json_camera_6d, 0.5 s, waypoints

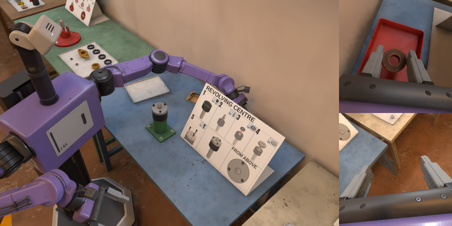R -143 295 809, 77 50 40, -10 71 -70, 94. L 383 27 1389, 56 83 8, -69 52 -51, 46. Base. Camera 1883, -1 -70 -71
{"right": {"position": [-0.143, 0.295, 0.809], "rotation": [0.632, -0.498, -0.594, -0.100, 0.708, -0.699], "gripper": 0.094}, "left": {"position": [0.383, 0.027, 1.389], "rotation": [0.458, -0.228, -0.859, -0.691, 0.517, -0.505], "gripper": 0.046}, "base": [0.000, 0.000, 0.000]}

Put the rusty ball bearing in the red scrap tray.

{"right": {"position": [-0.143, 0.295, 0.809], "rotation": [0.632, -0.498, -0.595, -0.100, 0.708, -0.699], "gripper": 0.094}, "left": {"position": [0.383, 0.048, 1.411], "rotation": [0.458, -0.229, -0.859, -0.691, 0.516, -0.506], "gripper": 0.036}, "base": [0.000, 0.000, 0.000]}
